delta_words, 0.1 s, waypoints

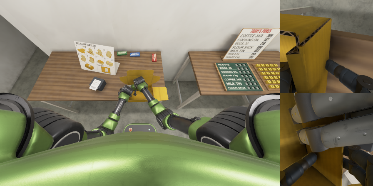R -118 850 414, -72 68 11, -69 -72 -6, 31, tips 0 -24 146, 12 24 147, -12 24 147. L -125 878 362, 20 95 25, -98 20 0, 3, tips 0 5 143, 12 -15 145, -12 -15 145. Base. Head 0 66. Camera 910, 0 91 41, 100 0 0

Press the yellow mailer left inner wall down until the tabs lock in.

R right 2 away 2 ccw 2 close 5t500504499i500497499m500497499 L right 0 tipaway 0 close 3t500479488i500517493m500521490 B501500500 E497499
